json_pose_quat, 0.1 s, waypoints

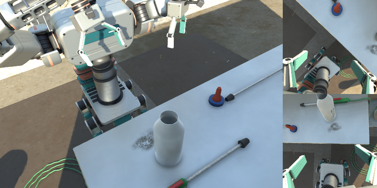R 457 -78 1169, 33 17 -93, 22 -97 -10, 144. L 451 264 1118, -1 -1 -100, 52 -86 0, 132. Camera 1130 -277 1598, -65 32 -69, 50 86 -8
{"right": {"position": [0.457, -0.078, 1.169], "rotation": [0.071, -0.977, -0.101, -0.175], "gripper": 0.144}, "left": {"position": [0.451, 0.264, 1.118], "rotation": [0.002, 0.963, 0.269, -0.004], "gripper": 0.132}}

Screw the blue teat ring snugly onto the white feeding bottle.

{"right": {"position": [0.496, -0.088, 1.141], "rotation": [0.093, -0.957, -0.134, -0.239]}, "left": {"position": [0.483, 0.281, 1.090], "rotation": [0.000, 0.934, 0.357, 0.000]}}
